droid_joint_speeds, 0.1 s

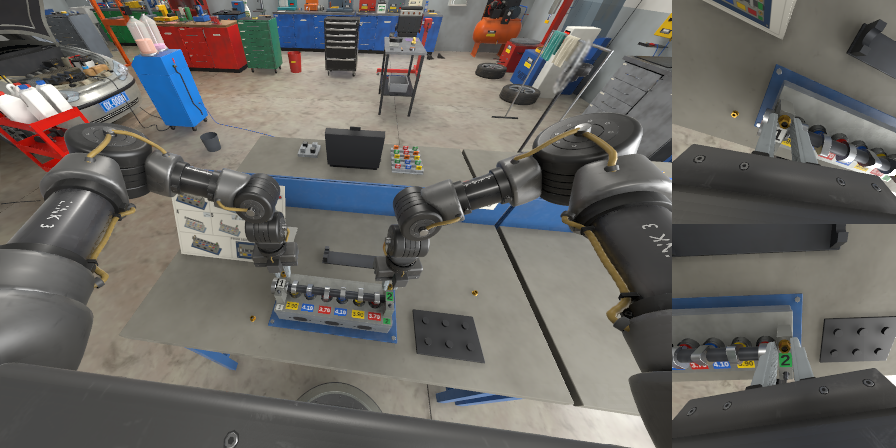R joints 96 11 -123 112 -58 -5 -3, 435 -113 143, 0 0 -100, 17 -99 0, 19. L joints 91 28 -115 115 -67 -9 3, 440 200 144, 0 -1 -100, 15 -99 1, 19. Torso joints 909. Base. Camera 128 9 737, 66 7 -75, 11 -99 0

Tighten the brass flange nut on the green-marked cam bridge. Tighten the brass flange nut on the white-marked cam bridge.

[0.06, -0.06, -0.13, -0.01, 0.15, 0.03, -2.13, 0.83, -0.14, 0.07, 0.20, 0.00, -0.16, -0.06, 2.07, 0.83, 0.005, 0.000, 0.000, 0.00]
